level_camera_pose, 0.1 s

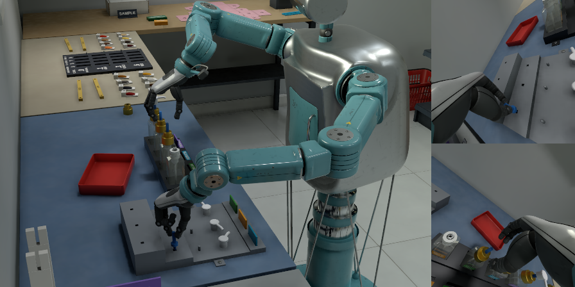R -145 646 1532, 0 100 0, -100 0 -9, 47, tips 14 16 124, 24 77 125, 7 78 126. L -99 766 1120, 0 100 0, 92 0 -39, 0, tips 15 -37 124, 16 -56 125, 7 -44 69. Base. Camera 839, 0 43 90, 100 0 0
R464661633500600500400500491047t500500500i500500500m500500500 L475692530500600500592500461000t500500500i500500500m500500500 B500500500

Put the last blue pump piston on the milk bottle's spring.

R460657644500600500400500491046m500501500 L475686535500600500592500461001t500497499i500504499m500500498
